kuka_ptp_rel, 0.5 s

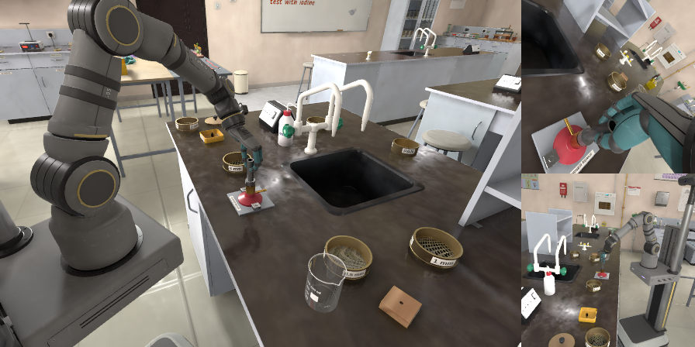R joints -10 21 -4 107 -38 67 123, 449 -61 121, 0 0 -100, -13 -99 0, 12, tips 12 25 104, 20 49 104, 5 50 104. Torso joints 569. Camera -61 -490 503, 68 52 -52, 62 -78 2

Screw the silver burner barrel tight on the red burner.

PTP_REL {A1 5.44, A2 14.63, A3 -6.21, A4 -22.92, A5 27.87, A6 22.81, A7 32.05}
GRIP(0.2)
